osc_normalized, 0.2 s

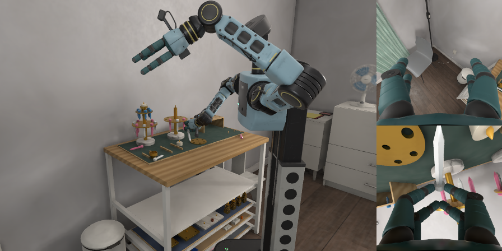R 367 -475 103, 45 -75 -48, 89 38 23, 14, tips 18 -14 130, 19 16 130, -19 7 127, -19 -6 127. L 484 429 566, 84 0 -54, 0 -100 0, 112, tips 19 66 131, 19 -66 131, -19 -66 131, -19 66 131. Base. Camera 357 1202 606, 1 -96 -28, -100 -1 0

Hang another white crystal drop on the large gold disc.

[-0.061, -0.118, 0.220, -0.287, -0.248, 0.247, 1.00, 0.000, -0.017, 0.007, 0.000, 0.019, 0.006, 0.000, 0.013, 0.007, 0.000, -0.013, 0.007, 0.000, 0.000, 0.000, 0.000, 0.000, 0.000, -1.00, 0.000, 0.000, 0.000, 0.000, 0.000, 0.000, 0.000, 0.000, 0.000, 0.000, 0.000, 0.000, 0.000, 0.000, 0.000]
